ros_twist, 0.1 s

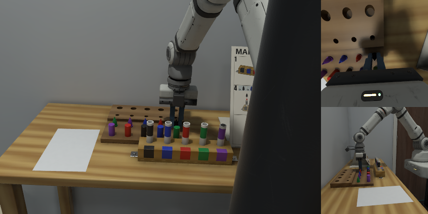R 614 118 32, -1 0 -100, -6 -100 0, 13. Base. Camera -177 219 463, 90 -6 -43, -4 -100 4

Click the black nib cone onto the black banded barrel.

twist: {linear: {x: -0.026, y: 0.023, z: 0.127}, angular: {x: 0.00, y: 0.00, z: 0.00}}
gripper: {position: 0.000}
cmd_vel: {linear: {x: 0.000, y: 0.000}, angular: {z: 0.00}}
